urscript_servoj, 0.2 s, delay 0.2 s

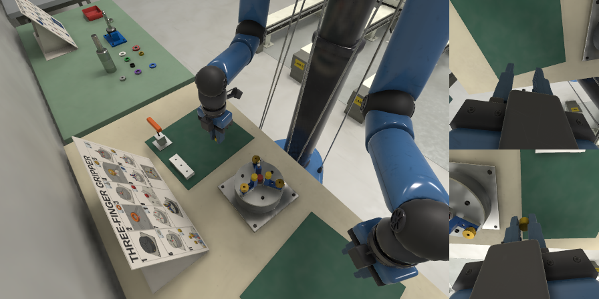R joints -24 7 98 0 -105 16, 441 -55 163, 0 0 -100, 14 -99 0, 17. L joints 27 19 93 0 -111 -56, 490 426 223, 0 0 -100, -48 -88 0, 35. Torso joints 834. Base. Camera 730 321 763, -37 -44 -82, -72 69 -5
servoj([-0.4205, 0.1137, 1.7145, -0.0044, -1.8286, 0.2770]) # right
rq_move(210) # right
servoj([0.4753, 0.3250, 1.6159, 0.0014, -1.9406, -0.9783]) # left
rq_move(161) # left
set_torso([0.834])
set_base([0.000, 0.000, 0.0000])

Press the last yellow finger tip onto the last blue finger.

servoj([-0.6384, 0.2244, 1.6428, 0.0030, -1.8712, 0.4966]) # right
rq_move(231) # right
set_base([0.000, 0.000, -0.0002])
